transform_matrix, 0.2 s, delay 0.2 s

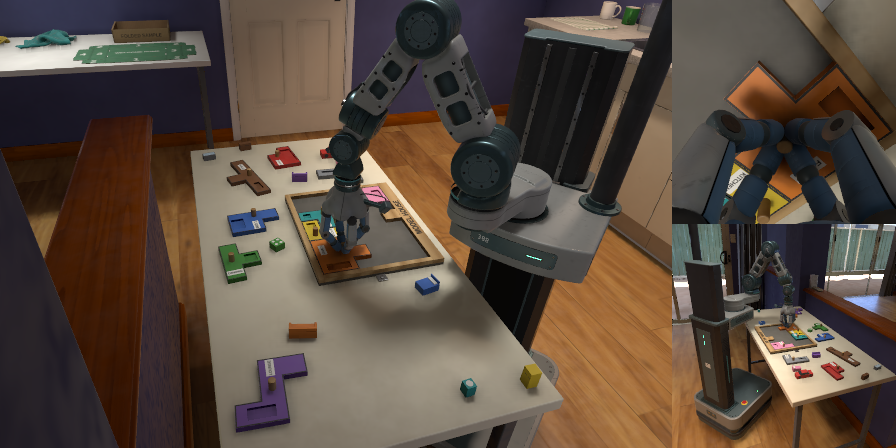R 276 -313 40, 1 0 -100, 79 -61 1, 8, tips 0 -13 157, 14 0 158, 0 14 157, -13 0 158. Base. Camera 1063 204 729, -68 -47 -56, -58 81 3
matrix: 0.610 0.793 0.014 0.276 0.793 -0.610 -0.005 -0.313 0.005 0.014 -1.000 0.040; gripper: 0.008; thumb: 0.000 -0.013 0.157; index: 0.014 0.000 0.158; middle: 0.000 0.014 0.157; ring: -0.013 0.000 0.158
base: 0.000 0.000 0.000

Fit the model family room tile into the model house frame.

matrix: 0.610 0.793 0.014 0.276 0.793 -0.610 -0.004 -0.312 0.005 0.013 -1.000 0.055; gripper: 0.026; thumb: 0.000 -0.021 0.157; index: 0.022 0.000 0.157; middle: 0.000 0.022 0.157; ring: -0.021 0.000 0.158
